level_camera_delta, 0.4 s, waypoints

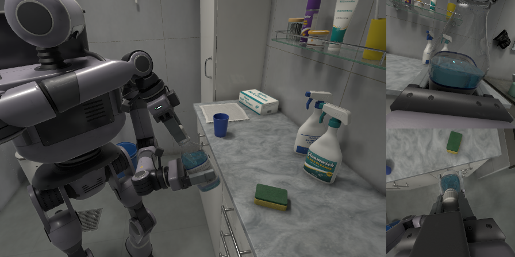R -48 302 522, 42 91 2, 11 -3 -99, 36. L 35 425 526, 97 -21 11, 10 -4 -99, 73. Camera 1398, -1 49 87, 100 3 0

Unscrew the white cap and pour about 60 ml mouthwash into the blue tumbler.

R498498500500500500490 L500499500500500500498
